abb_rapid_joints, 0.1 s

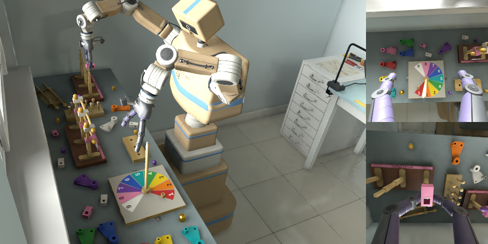R joints 134 28 -139 69 -76 43 31, 476 -379 218, 1 3 -100, 0 100 3, 17, tips 0 -17 144, 0 16 145. L joints 151 37 -134 86 -71 29 -137, 498 377 313, 37 0 -93, 0 -100 0, 126, tips 0 75 146, 0 -74 147. Torso joints 379. Base. Camera 789 1264 1051, -40 -71 -58, -90 43 9
T_ROB_R: MoveAbsJ [134.1,27.8,-139.4,68.6,-76.4,43.2,31.2], vmax, fine, tool0;
T_ROB_R: g_MoveTo 16.7;
T_ROB_R: Set_thumb [0.0,-17.2,144.2];
T_ROB_R: Set_index [0.0,16.2,145.0];
T_ROB_L: MoveAbsJ [150.9,37.2,-133.7,86.2,-71.2,28.5,-136.9], vmax, fine, tool0;
T_ROB_L: g_MoveTo 126.1;
T_ROB_L: Set_thumb [0.0,74.6,146.0];
T_ROB_L: Set_index [0.0,-74.0,146.6];
Set_torso [378.6];
Set_base [0.0,0.0,0.0];

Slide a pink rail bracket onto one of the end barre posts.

T_ROB_R: MoveAbsJ [133.0,29.3,-138.1,70.5,-75.3,40.8,33.0], vmax, fine, tool0;
T_ROB_R: g_MoveTo 2.0;
T_ROB_R: Set_thumb [0.0,14.0,126.7];
T_ROB_R: Set_index [0.0,-27.4,115.5];
Set_base [0.0,-0.1,0.0];
